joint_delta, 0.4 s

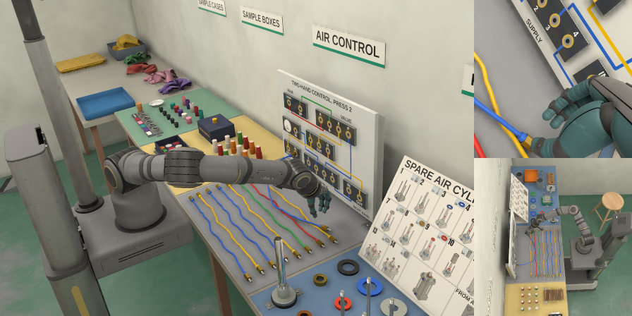R joints 74 69 63 91 -50 30 -27, 537 -185 67, -1 0 -100, 94 35 -1, 22, tips 13 22 104, 18 57 105, 4 57 105. Torso joints 581. Base. Camera -78 -1128 881, 33 82 -48, 89 -43 -12

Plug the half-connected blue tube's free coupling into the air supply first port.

R483553521438508548421499t500500500i499501499m500500500 B500500500
